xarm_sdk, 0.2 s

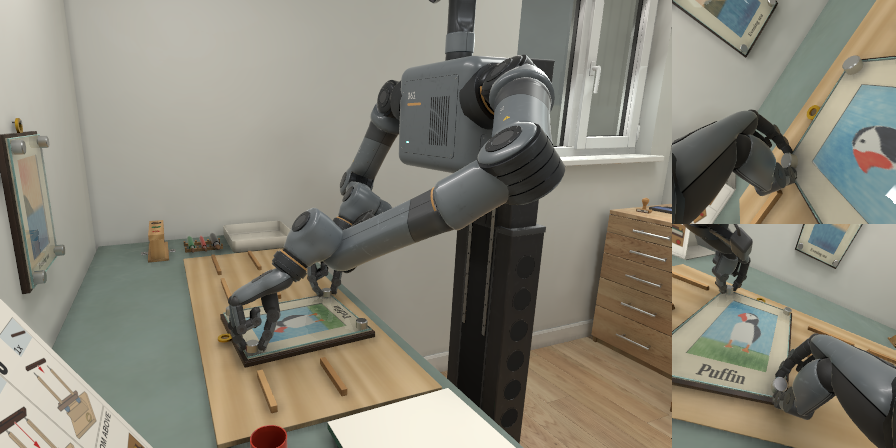R 385 2 42, -1 25 -97, 98 -21 -6, 7, tips 15 30 123, 25 62 125, 6 45 64, -13 42 57. L 596 186 43, 11 22 -97, -97 23 -6, 8, tips 17 -30 123, 25 -62 124, 6 -45 64, -14 -42 57. Base. Camera 734 886 425, -38 -89 -23, -92 39 0
right.set_servo_cartesian([384.7, 1.7, 42.0, -176.5, -14.0, 77.0])
right.set_gripper_position(63)
right.move_thumb(14.9, 29.8, 122.9)
right.move_index(24.9, 62.0, 124.8)
right.move_middle(5.6, 44.9, 63.6)
right.move_ring(-13.5, 41.9, 56.8)
left.set_servo_cartesian([596.0, 185.6, 43.4, -176.4, 13.9, -102.3])
left.set_gripper_position(67)
left.move_thumb(17.1, -29.5, 122.9)
left.move_index(24.9, -62.4, 124.3)
left.move_middle(5.6, -44.9, 63.7)
left.move_ring(-13.5, -42.4, 57.0)
base.move(0.0, 0.0, 0.0)

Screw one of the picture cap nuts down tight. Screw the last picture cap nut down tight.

right.set_servo_cartesian([382.8, 1.1, 40.5, -173.8, -21.1, 57.7])
right.set_gripper_position(0)
right.move_thumb(17.9, 40.7, 120.1)
right.move_index(23.9, 51.6, 121.5)
right.move_middle(5.6, 44.9, 63.5)
right.move_ring(-13.2, 41.1, 57.2)
left.set_servo_cartesian([596.2, 185.7, 41.9, -174.6, 21.3, -120.3])
left.set_gripper_position(0)
left.move_thumb(18.4, -39.8, 120.1)
left.move_index(24.1, -53.8, 121.8)
left.move_middle(5.6, -44.9, 63.6)
left.move_ring(-13.4, -42.4, 56.9)
